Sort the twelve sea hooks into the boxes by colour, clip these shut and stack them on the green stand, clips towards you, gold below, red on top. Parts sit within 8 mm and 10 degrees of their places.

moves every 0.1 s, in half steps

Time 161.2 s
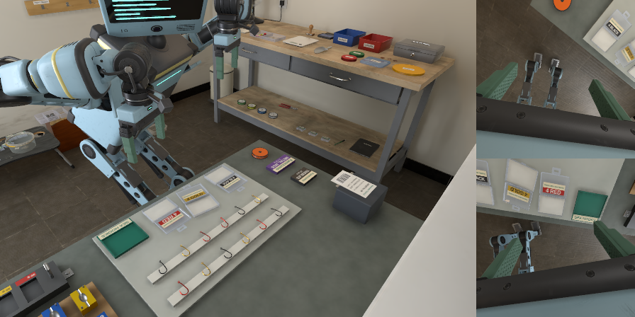C535 R442611419500600501463501407110e367572423 L489595514501600500463500407110e499563588

hold
B502500495
B508498483
B516496466
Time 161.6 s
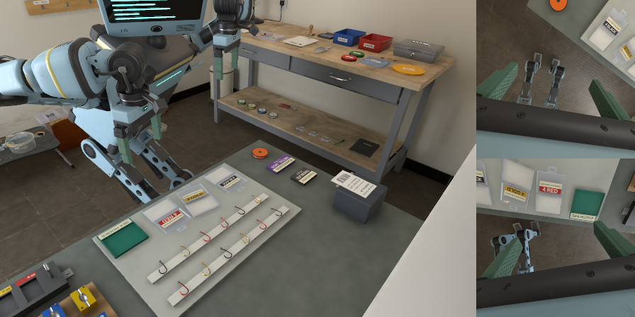C535 R438611417500600500460501408110e365572423 L489595510501600500459500409110e501563585

B524494451
B529493441
B532492434
B533492432
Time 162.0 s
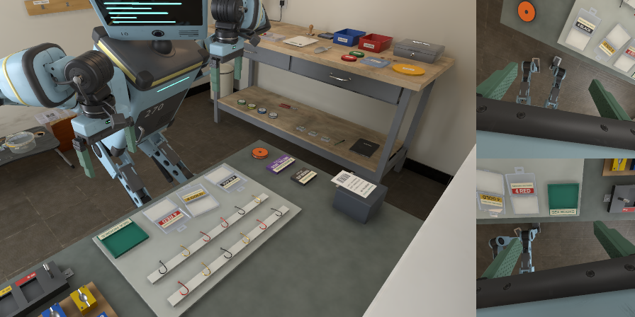C535 R422611402501600501444501417110e351572422 L489595485501600500443500418110e513563558

B531492436
B527493444
B520495456
B513497470
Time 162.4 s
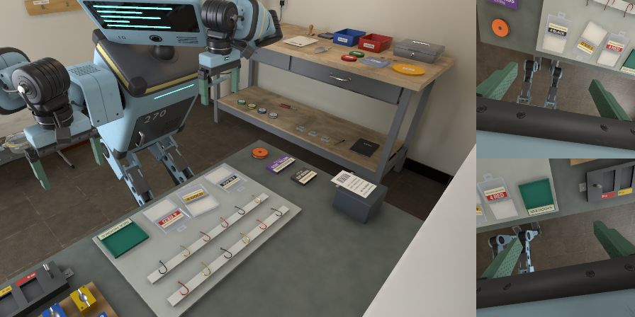C535 R406612392501600501431501427110e338572423 L485595463501600500431500428110e521563530

B506498487
hold
hold
hold
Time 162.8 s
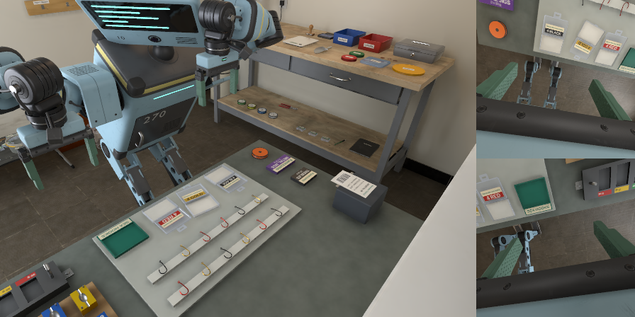C535 R404611392501600501430501428110e336572424 L484595462501600500430500428110e521563526

hold
hold
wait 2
R498502498500502498500
R494504494500504498500
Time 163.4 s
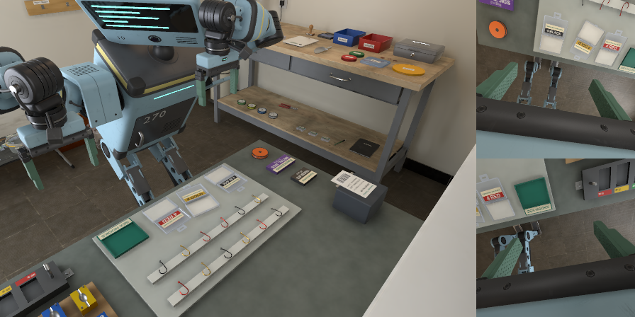C535 R404611392501600500430501429110e335572424 L484595462501600500430500428110e521563526

R491504491500508496500
R489506489502510496500e488510503
R487510487502512494500e486512505
R485512485501514492500e482518505
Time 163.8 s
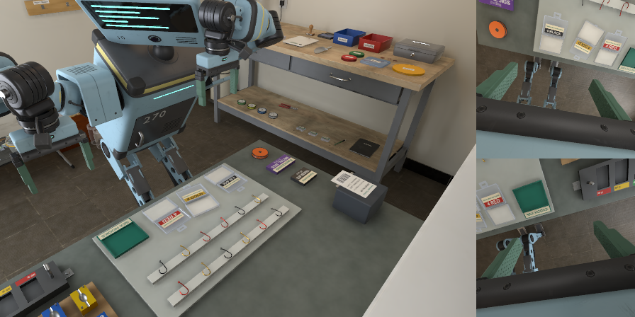C535 R402613389504600501425504434110e333575424 L484595462501600500430500428110e521563526

R483514483501516492500e482526501
R482518481501516492500e482528501
R484522481503518490500e484532499
R486526481505520490500e484534499
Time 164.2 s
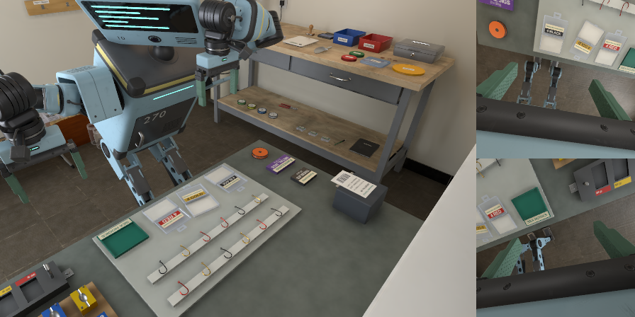C535 R398617385511599502418511444110e329581425 L484595462501600500430500428110e521563526

R490530479505520490500
R494532478505520490500
R498536480505520488500
R505538482507518487500e495548490
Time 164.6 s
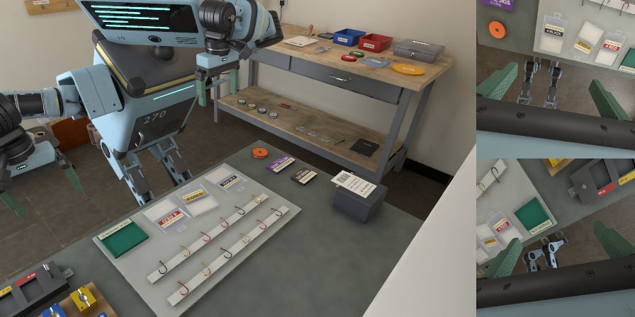C535 R397624381520598504412520458110e326590424 L484595462501600500430500428110e521563526

R513540483507516489500e501554486
R521542484507514489500e509554481
R529542488509512491500e513550481
R538540493509508491500e520544476
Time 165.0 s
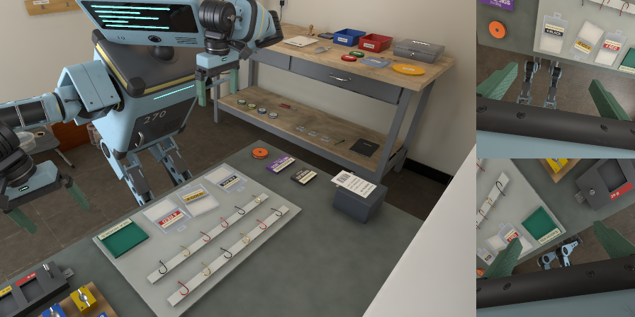C535 R402633378529596507410530469110e327601420 L484595462501600500430500428110e521563526

R546540496509502493500e524546476
R554536500509498493500e534542471 Le498496500
R561532505508494495500e540536471
R573528512508488495500e549530466
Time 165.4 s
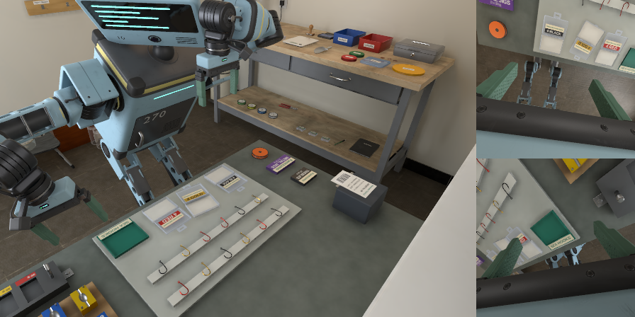C535 R413641378533593514411536470110e334611414 L484595462501600500430500428110e521562526

R575522516506484498500e552518468
R570516519504484500500e554512470
R570512521502482502500e560506469
R570506521500480504500e562498471
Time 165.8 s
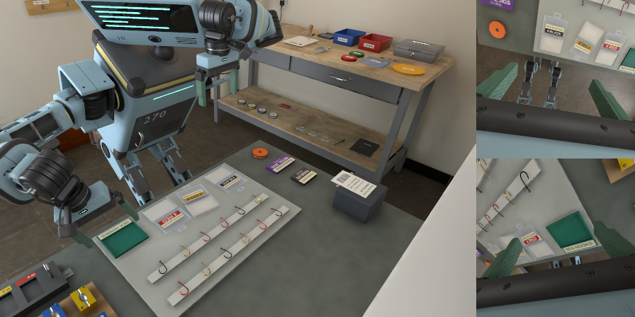C535 R429645382530593522416537460110e347614407 L484595462501600500430500428110e521562526

R568500521498480504500e564488473
R562496521494480506500e560480477
R556492520493480509500e557476482
R551488516491482509500e557474484
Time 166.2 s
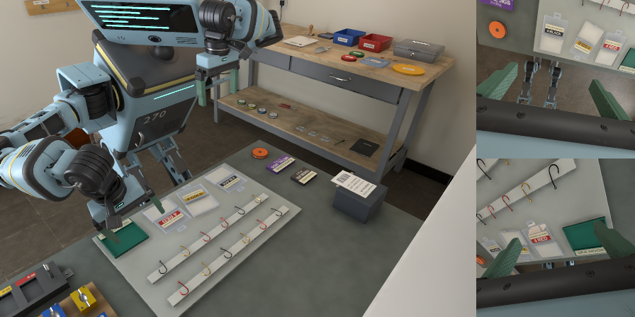C535 R443644386522595522421531446110e360610402 L484595462501600500430500428110e521562526

R545486513491484509500e553468488
R539484511489486509500e544464493
R535482509487488509500e542460495
R529484506487490511500e540462497 Le500502498
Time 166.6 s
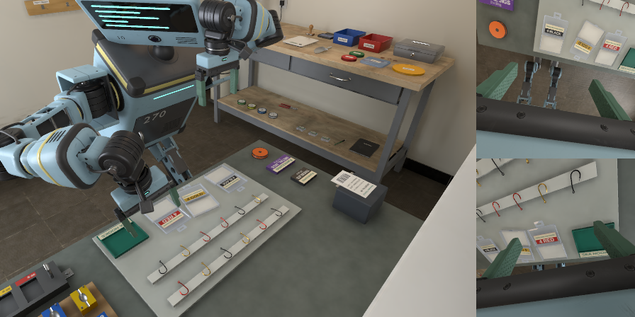C535 R452640389513598516426520436110e371602400 L484595462501600500430500428110e521562526

R524482504489490509500e536462499 Le500500500
R520482502489492509500e532466501
R516482499489494507500e526470502
R512484499489496507500e520468504
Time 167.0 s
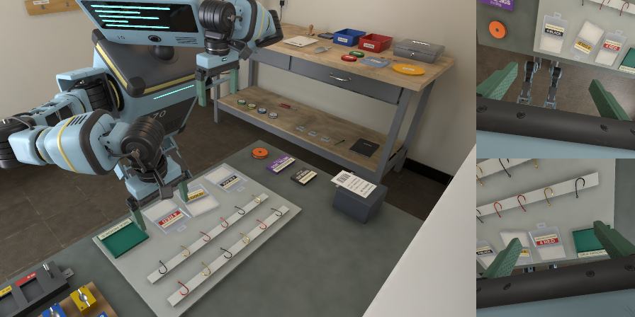C535 R456636389505600507429509430110e378595400 L484595462501600500430500428110e521562526

R510486499490496507500e520472504
R506488498492496505500e512478505
R506488498494498502500
R502492498496498502500
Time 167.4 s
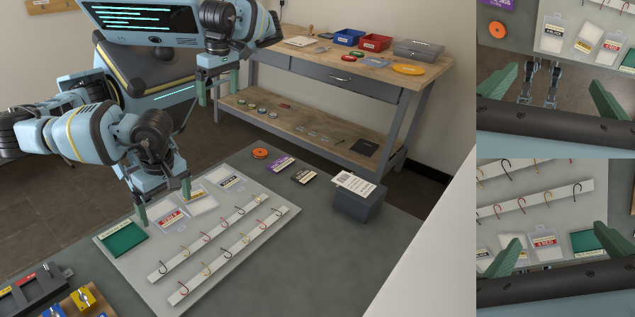C535 R458634389501600501431502428110e381590401 L484595462501600500430500428110e521563526

R502496500496498502500
hold
R500500500
hold
hold
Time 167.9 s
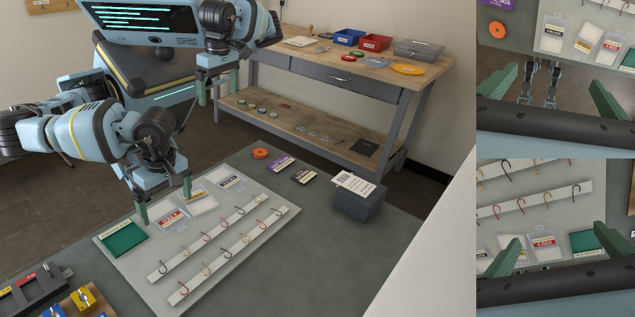C535 R458633389500600500431500427110e382589401 L484595462501600500430500428110e521563526

R505514488500500500460 L513500513
R510532471500500500460 L528500530
R518560446502502500460 L555500556
R524580428500502500460e540530495 L574500576
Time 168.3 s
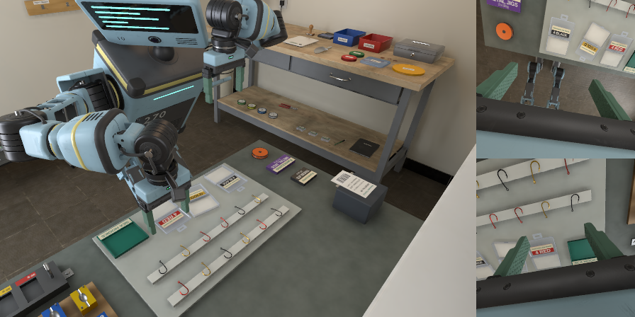C535 R460640382500600500431500428077e385592401 L490595469501600500430500428110e527564533

R528590420500500500460 L585500588
R526586420498500500465 L588500593e558516600
R519568438 L588500595
R513542461 L588498595
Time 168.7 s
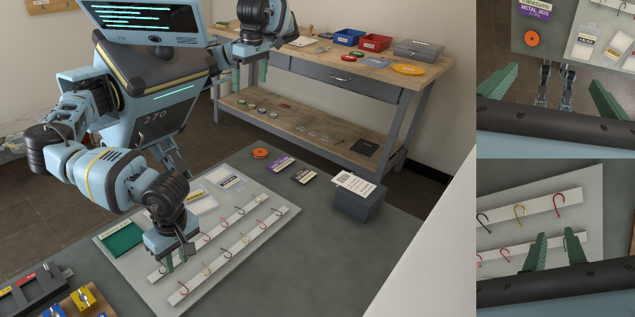C535 R465658367499600501431500428028e396600401 L509595488500600499430500428110e540568554

R506520479 L588500593
L581500584e523526590
L559500562
R498500500 L535498539
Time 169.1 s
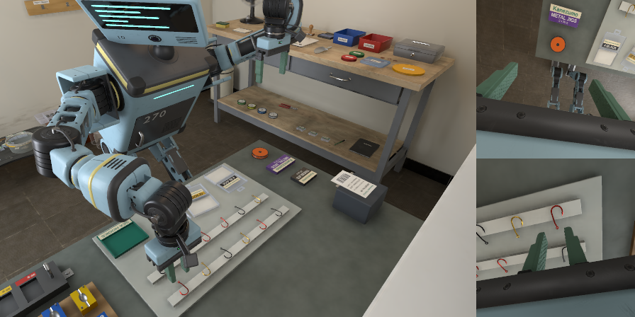C535 R466660364500600500431500428028e398601401 L526595506500600499430499428110e546574573

L516500519
hold
hold
R500512500500500500486
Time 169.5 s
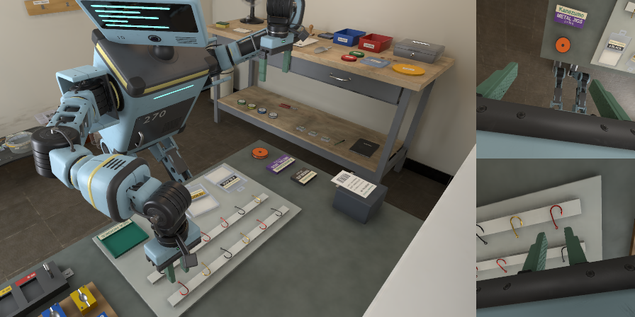C535 R466660364500600500431500428028e398601401 L528595508500600500430500428110e546575575

R500524498
R500530498
R502528500
R500522500
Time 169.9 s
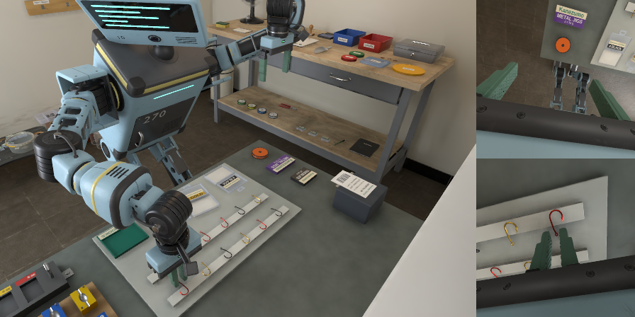C535 R466667364500600500431500428014e398604401 L528595508500600500430500428110e546575575

R500514500
R500508500
R500504500500500500486
hold
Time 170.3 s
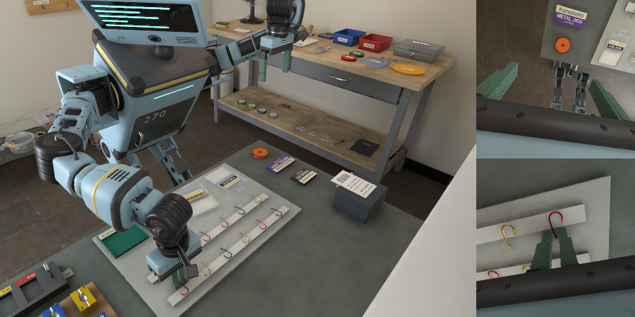C535 R466668364500600500431500428005e398605401 L528595508500600500430500428110e546575575

hold
hold
R500498500
R500484502
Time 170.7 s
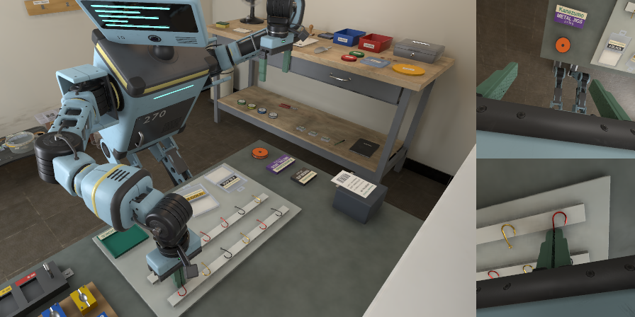C535 R466668364500600500431500428001e398605401 L528595508500600500430500428110e546575575

R496472506500498498500
R486474527e469478494
R474482550500496500500 L500500500
R462492577502492500500
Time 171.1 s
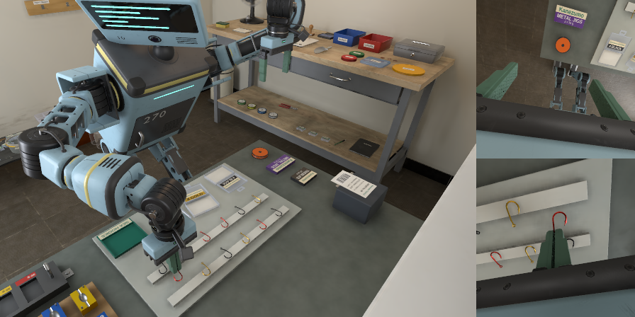C535 R462663372500600500433500426001e391602400 L528595508500600500430500428110e546575575

R451498596502492500500
R446500607502492502500e422494500
R443498613502490502500e428492504
R441500617502490500500e432498505
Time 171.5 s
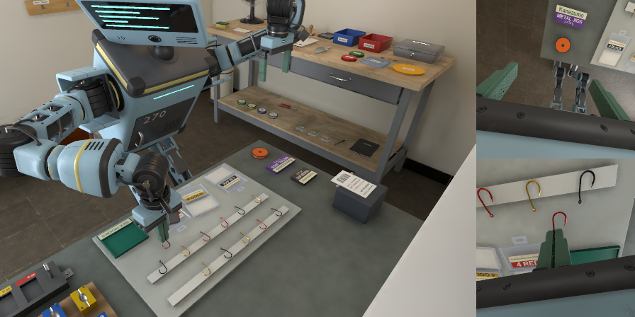C535 R450662395500600500438500421001e375600400 L528595508500600500430500428110e546575575

R443500615502490500500e440504507
R444500609502490502500e451504510
R450500600502492502500e463502509
R460500579502494500500e470502506
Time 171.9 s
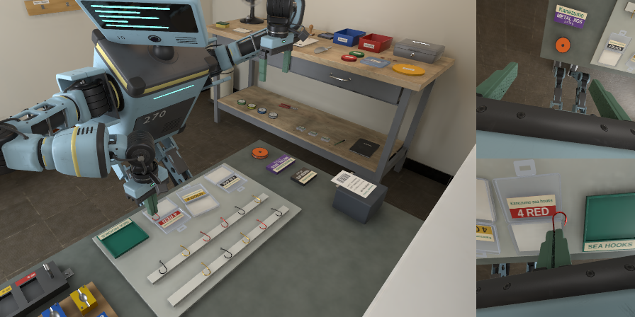C535 R439663417500600500443500418001e363601402 L528595508500600500430500428110e546575575

R476500548502496500500e486500505
R490500523
R497500508
hold
hold
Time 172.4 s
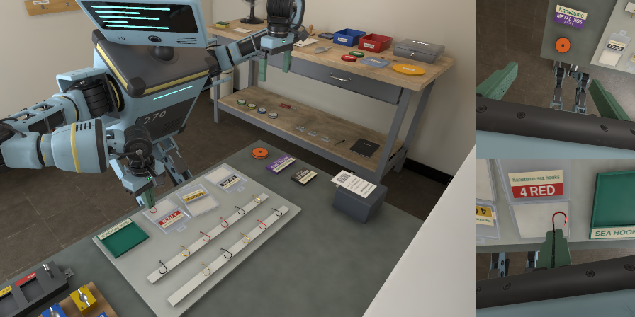C535 R437662422500600500444500417001e361601402 L528595508500600500430500428110e546575575

R500514496500498500500
R502526494
R502528494
R500520498
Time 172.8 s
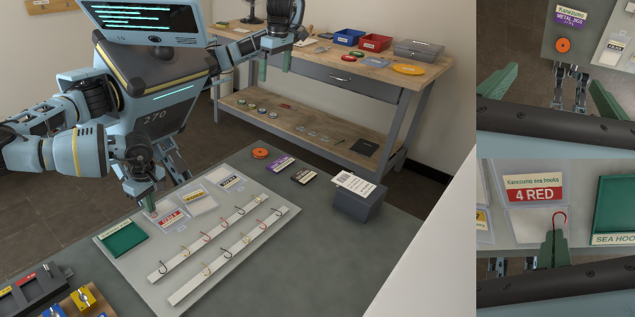C535 R437667421500600500445500416001e361602402 L528595508500600500430500428110e546575575

R500510500
R500504500500500500510
R500502500500500500508
R500500500
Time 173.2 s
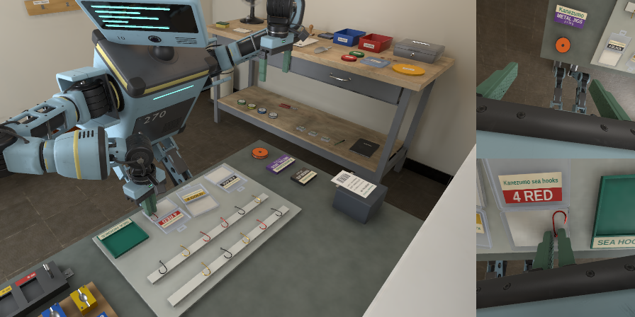C535 R437668421500600500445500416009e362603402 L528595508500600500430500428110e546575575

hold
R500496500
R502486500
R504474496
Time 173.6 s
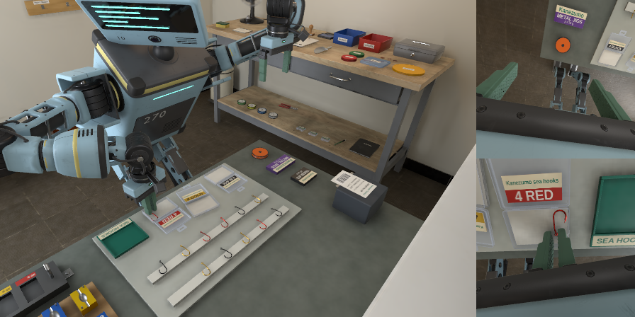C535 R437666421500600500445501416009e362603402 L528595508500600500430500428110e546575575

R517474483
R533482465500504500519
R556492441500508500500
R572498424498510500500e563492489
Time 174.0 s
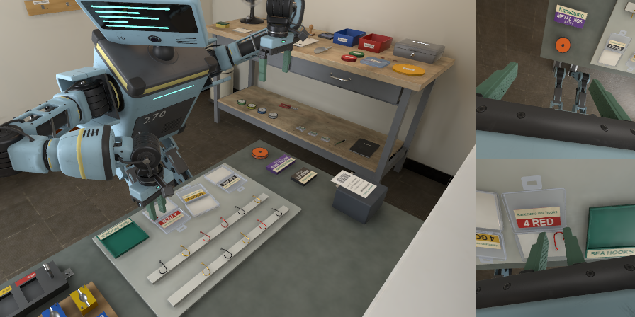C535 R446663411500600501442501419028e367601401 L528595508501600500430500428110e546575575

R580500416498510500500e576488492
R583500413498510500500e580490494
R583502411500510500500
R583502411500510500500
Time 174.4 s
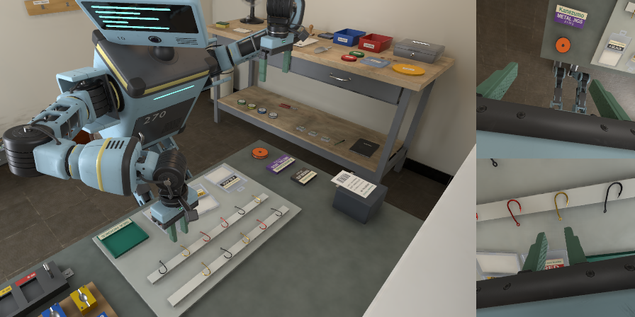C535 R464663392499600501436501423028e384600400 L528595508501600500430500428110e546575575

R580500416498510498500
R572500424496508498500
R554500444498506500500e569504515
R533502465498504500500e545496513
